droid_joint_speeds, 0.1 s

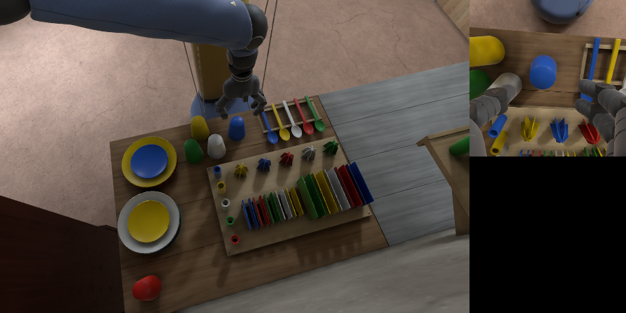R joints 100 30 -125 130 -60 -12 98, 522 -124 161, 1 1 -100, 7 100 1, 85, tips 0 -56 177, 15 51 178, -15 51 178. Torso joints 858. Base. Camera 983 -315 927, -37 14 -92, 33 94 1

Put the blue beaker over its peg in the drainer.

[-0.16, 0.04, -0.07, -0.06, 0.06, -0.17, -0.12, 0.56, 0.000, 0.078, -0.010, 0.000, -0.065, -0.010, 0.000, -0.065, -0.010, 0.000, 0.000, 0.000, 0.00]
